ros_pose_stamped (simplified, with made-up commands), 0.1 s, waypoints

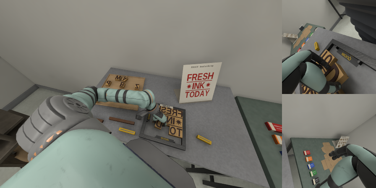R 399 -304 1459, 0 0 -100, 77 -64 0, 81, tips 13 -10 103, 18 89 104, 3 90 105. L 289 85 943, -1 1 -100, -20 98 1, 20, tips 13 -17 104, 13 -61 105, 6 -38 53. Base. Head 35 50. Camera 72 45 1473, 50 37 -78, 58 -81 -2
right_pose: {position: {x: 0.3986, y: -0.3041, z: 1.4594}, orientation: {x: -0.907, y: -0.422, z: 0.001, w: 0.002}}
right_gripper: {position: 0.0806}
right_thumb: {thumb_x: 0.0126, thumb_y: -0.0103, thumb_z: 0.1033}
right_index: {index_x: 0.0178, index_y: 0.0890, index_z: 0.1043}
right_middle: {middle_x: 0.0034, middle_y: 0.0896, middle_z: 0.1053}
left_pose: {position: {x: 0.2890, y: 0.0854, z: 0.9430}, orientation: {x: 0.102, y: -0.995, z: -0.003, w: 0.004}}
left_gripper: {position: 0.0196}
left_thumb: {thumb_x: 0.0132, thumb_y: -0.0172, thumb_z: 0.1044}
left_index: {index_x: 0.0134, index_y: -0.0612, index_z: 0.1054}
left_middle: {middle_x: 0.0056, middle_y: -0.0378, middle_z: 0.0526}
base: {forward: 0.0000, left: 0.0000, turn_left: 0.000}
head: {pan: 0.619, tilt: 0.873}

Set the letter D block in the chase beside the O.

right_pose: {position: {x: 0.3985, y: -0.3046, z: 1.4595}, orientation: {x: -0.906, y: -0.423, z: 0.000, w: 0.000}}
left_pose: {position: {x: 0.2898, y: 0.0514, z: 0.9381}, orientation: {x: 0.165, y: -0.986, z: 0.000, w: 0.000}}
left_gripper: {position: 0.0042}
left_thumb: {thumb_x: 0.0139, thumb_y: -0.0338, thumb_z: 0.1004}
left_index: {index_x: 0.0150, index_y: -0.0443, index_z: 0.1014}
left_middle: {middle_x: 0.0056, middle_y: -0.0373, middle_z: 0.0533}
head: {pan: 0.604, tilt: 0.864}
